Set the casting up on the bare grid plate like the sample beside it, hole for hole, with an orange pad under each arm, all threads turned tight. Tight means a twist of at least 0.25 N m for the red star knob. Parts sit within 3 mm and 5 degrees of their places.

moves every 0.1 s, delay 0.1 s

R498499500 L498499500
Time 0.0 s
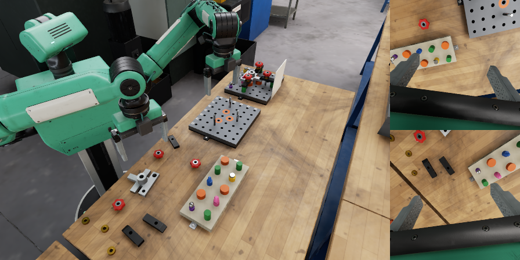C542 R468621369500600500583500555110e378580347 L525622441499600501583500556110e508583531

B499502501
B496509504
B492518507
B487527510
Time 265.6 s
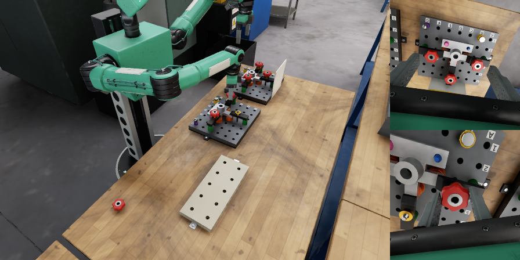C542 R543680512500600500531500595044e474619450 L563636580498600500551501586110e527595665

R498499500500555500500
R498499500500555500500e500490504
R498499500500554500500
R498499500499554500500
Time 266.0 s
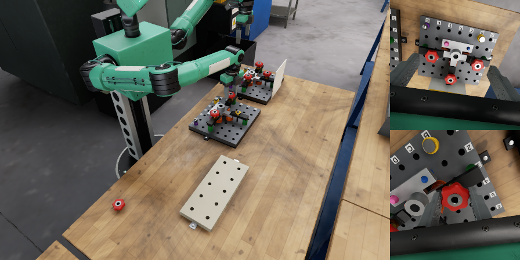C542 R543680512500600500592500540044e473615451 L563636580498600500551501586110e527595665

R498499500500555500500
R499499500500555500500
R499499500500555500500
R499498500500555500500
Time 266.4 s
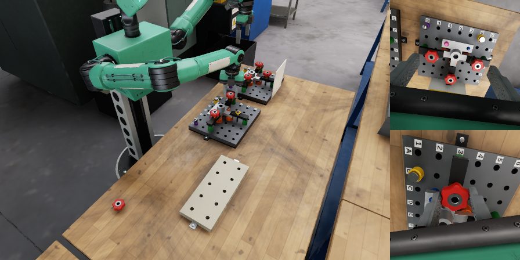C542 R543680512500600500591500459044e473611452 L563636580499600500551501586110e527595665

R499498500500555500500e499486507
R499498500500555500500
R499498500499555500500
R499498500500554500500
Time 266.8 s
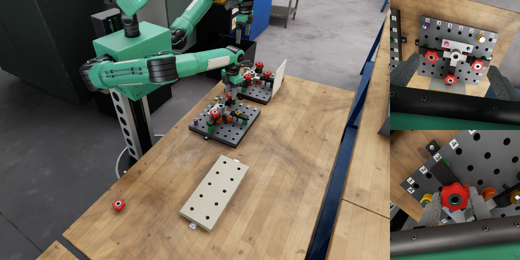C542 R543680512500600500531500405044e472605454 L563636580499600500551501586110e527595665

R499498500500553499500
R499498500499551499500
R499498500500551500500
R499498500500552500500
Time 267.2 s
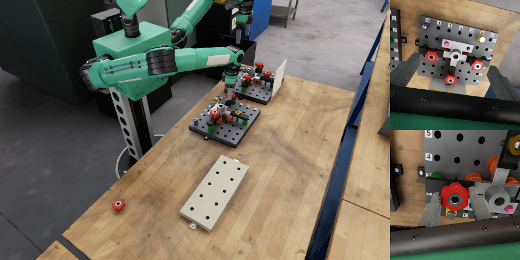C542 R543680512500600500454500411044e472600457 L563636580498600500551501586110e527595665

R499498500499551499500
R499498500499550499500
R499498500500551500500e498485514
R499498500500552500500
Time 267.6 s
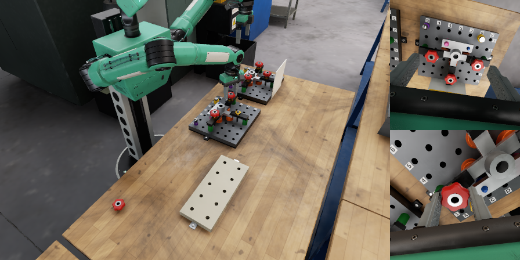C542 R543680512500600500405500469044e471594462 L563636580499600500551501586110e527595665

R499498500500551500500
R499498500500551500500
R499498500499549500500
R499498500499539500500
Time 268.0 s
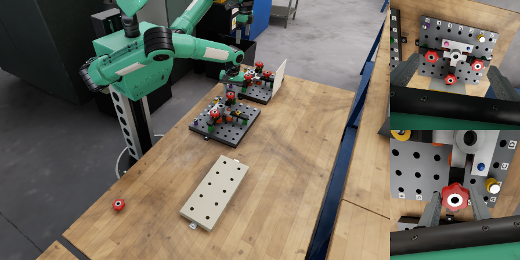C542 R543680512500600500410500544044e470587468 L563636580499600500551501586110e527595664

R499498500500527500500
R499498500500515499500
hold
hold
